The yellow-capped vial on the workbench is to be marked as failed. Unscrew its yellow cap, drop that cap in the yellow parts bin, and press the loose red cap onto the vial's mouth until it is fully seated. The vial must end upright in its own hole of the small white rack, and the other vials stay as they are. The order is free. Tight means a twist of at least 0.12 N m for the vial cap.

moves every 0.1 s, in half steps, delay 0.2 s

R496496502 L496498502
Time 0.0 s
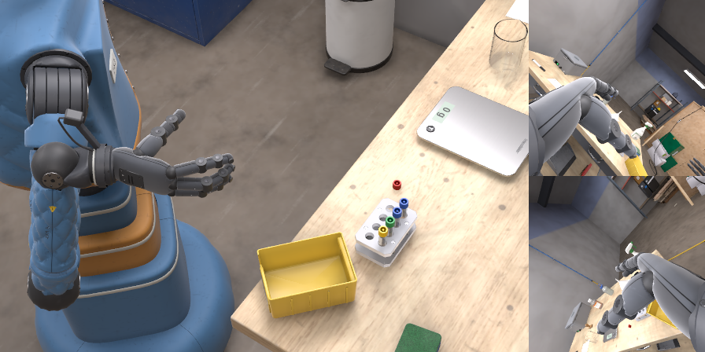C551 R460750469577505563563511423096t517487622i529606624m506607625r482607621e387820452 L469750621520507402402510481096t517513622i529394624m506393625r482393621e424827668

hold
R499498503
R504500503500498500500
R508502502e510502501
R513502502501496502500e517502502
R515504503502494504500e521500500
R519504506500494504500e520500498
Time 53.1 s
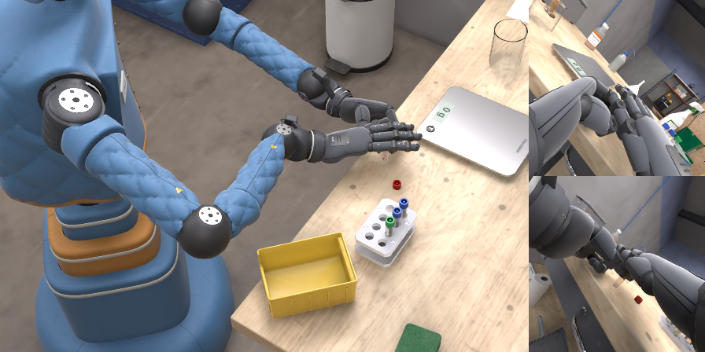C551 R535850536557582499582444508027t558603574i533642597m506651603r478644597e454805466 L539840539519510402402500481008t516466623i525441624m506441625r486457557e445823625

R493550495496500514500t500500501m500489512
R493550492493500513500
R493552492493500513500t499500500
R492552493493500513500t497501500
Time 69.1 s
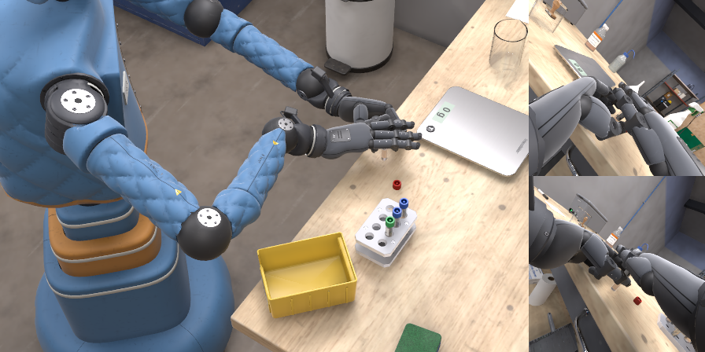C551 R534847537551586503586449506027t559603574i533643597m506650606r478644597e454804464 L539840539519510402402500481026t517474623i525432624m506432625r487460567e444826627

R498510501m500503495
R498514501m500503495
R496520502m500502496
R496526502m500501496
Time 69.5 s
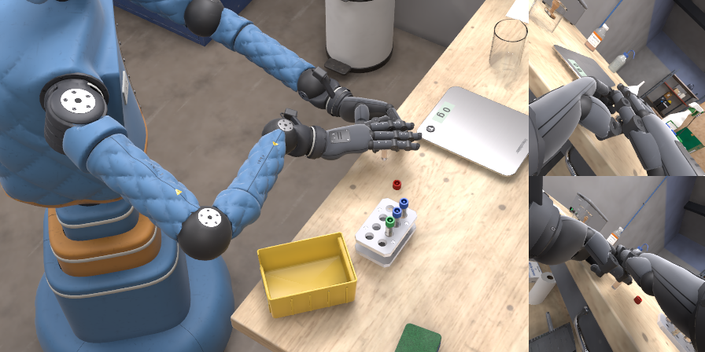C551 R534848537552585502585448506028t559603574i533643597m506652603r478644597e454804465 L539840539519510402402501481026t517474623i525432624m506432625r487460567e445825626

R496530500
R496528500m500499499
Rm500501497
Ri500497503m500499500
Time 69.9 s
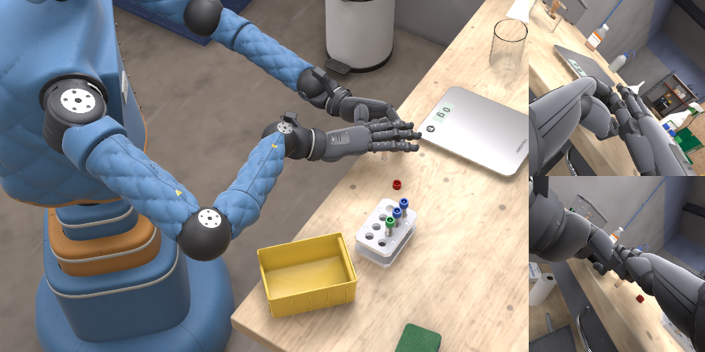C551 R534850537553585502584447506031t559603574i534645594m506655598r478644597e454806465 L539840539519510402402501481026t517474623i525432624m506432625r487460567e445824626

Rm500497505
Rt499500500i500498503m500496507 Lt501500500
Ri500497503
Ri500498503m500495507 L498496501
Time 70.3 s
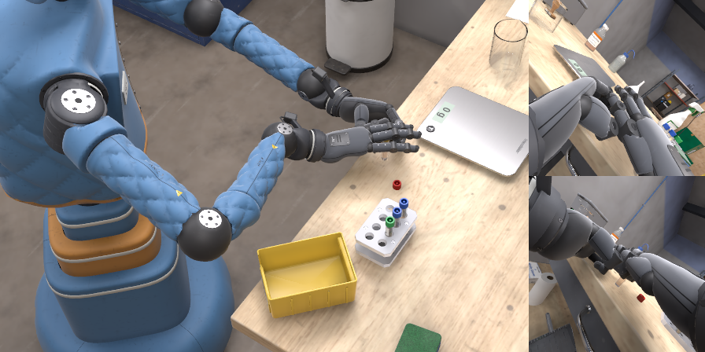C551 R534850537553585502584447506030t558603574i533643596m506657595r478644597e454806465 L539840539519510402402501481026t516474623i525432624m506432625r487460567e445825626

Rm500495507
Rt499501500i500499501m500495507 L497496499
R495520498t501500500i500499500m500495507
Ri500499500m500494507
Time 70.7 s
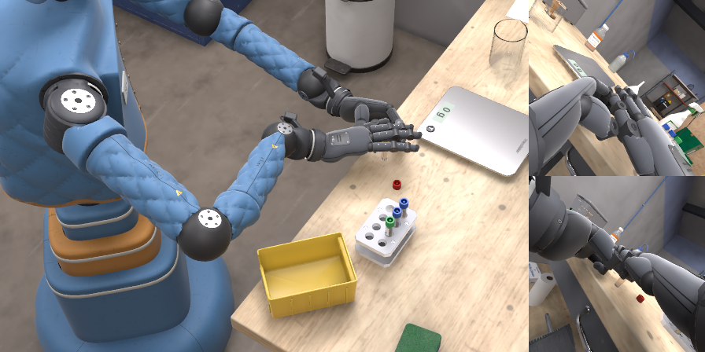C551 R534850537553585502584447506029t557603574i533642597m506655597r478644597e454806465 L539840539519510402402501481026t517474623i525432624m506432625r487460567e445824626

Rm500493509
Ri500499501m500492509
Rm500493509
Rm500494507
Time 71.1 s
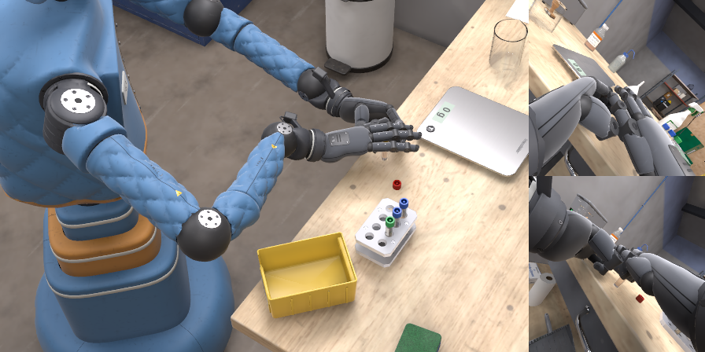C551 R534850537554584502584446506028t558603574i533641598m506655599r478644597e454806465 L539840539519510402402501481026t517474623i525432624m506432625r487460567e445824626

Rm500494507
Ri500501500
Rm500495507
Ri500502499m500495507
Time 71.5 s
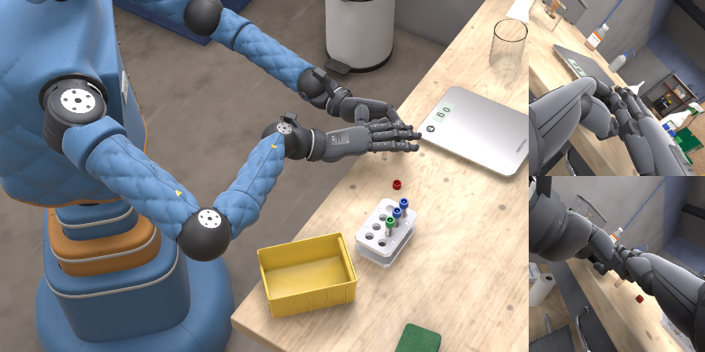C551 R534850537554584502584446506028t558603574i533641598m506654600r478644597e454806465 L539840539519510402402501481026t517474623i525432624m506432625r487460567e445824626

R496524500i500502498m500493509
Ri500501499m500493509
Ri500499501
Ri500498502
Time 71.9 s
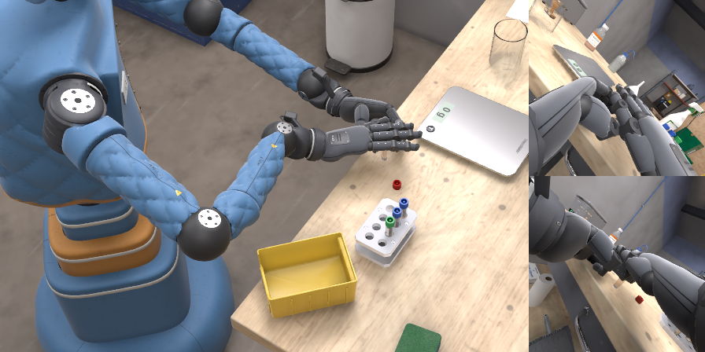C551 R534849537554584502584446506030t558603574i533643596m506656598r478644597e454806465 L539840539519510402402501481026t517474623i525432624m506432625r487460567e445824626

Ri500499501m500491510
Ri500501498
Ri500502497m500490510
Ri500502497m500491509
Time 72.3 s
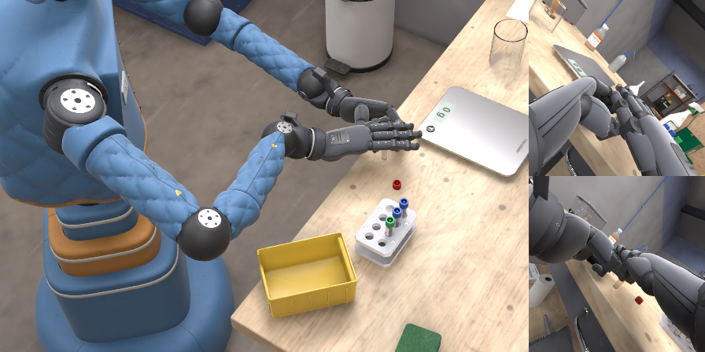C551 R535849537554584502584446506028t558603574i533642598m506654600r478644597e454806465 L539840539519510402402501481026t517474623i525432624m506432625r487460567e445824626

R493526499i500501499m500493507
R493514499i500500501
R493506499i500499501m500494505
R495498498m500495504
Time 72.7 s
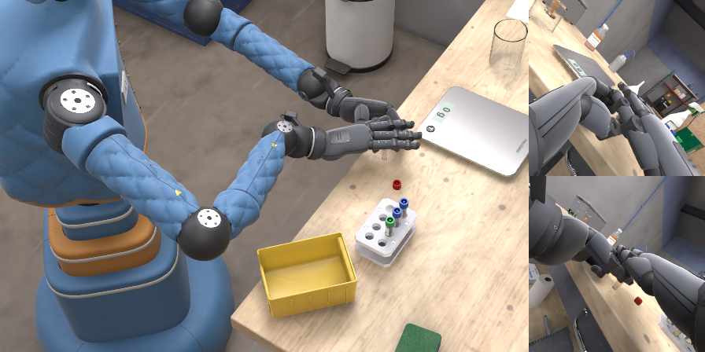C551 R534848537554584502584446506028t558603574i533644595m506650605r478644597e454805465 L539840539519510402402500481026t517474623i525432624m506432625r487460567e445824626

R496496497m500496502
R496498497m500499499
R497502499m500501496
R497508499m500504494
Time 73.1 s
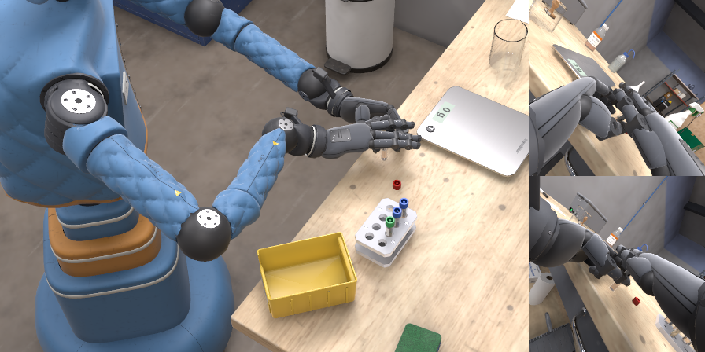C551 R534847536552585502585448507024t558603574i533642596m506644611r478644597e454804464 L539840539519510402402500481026t517474623i525432624m506432625r487460567e445824626

R498512501m500503494
R496512502m500503496
R496514502i500499501m500503497
R496518502
